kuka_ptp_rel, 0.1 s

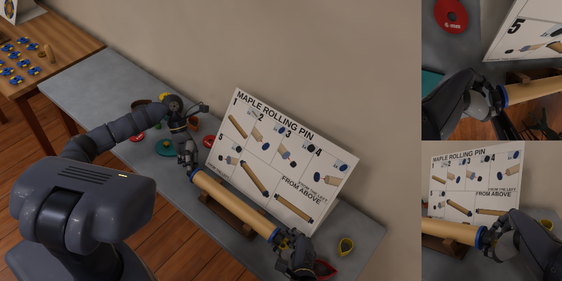R joints 11 58 -36 125 34 -27 69, 471 -130 859, 16 71 -68, 97 1 23, 18, tips 15 23 124, 16 69 124, 7 43 72, -10 40 63, -21 39 57. L joints 42 47 -38 83 96 -99 62, 468 224 857, -63 -71 -31, -43 -1 90, 18, tips 16 -24 124, 16 -70 125, 6 -43 72, -10 -40 63, -21 -39 57. Torso joints 636. Base. Camera 20 -274 1795, 48 44 -76, 68 -73 0

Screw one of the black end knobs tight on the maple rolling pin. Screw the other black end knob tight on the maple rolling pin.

R: PTP_REL {A1 6.03, A2 -0.33, A3 -2.59, A4 -2.23, A5 10.06, A6 -6.37, A7 -1.29}
R: GRIP(3.4)
R: SET_thumb({thumb_x 0.1, thumb_y 1.3, thumb_z -0.3})
R: SET_index({index_x 0.3, index_y -1.6, index_z -0.2})
L: PTP_REL {A1 -3.21, A2 2.45, A3 2.08, A4 5.16, A5 -1.92, A6 5.69, A7 -1.85}
L: GRIP(2.6)
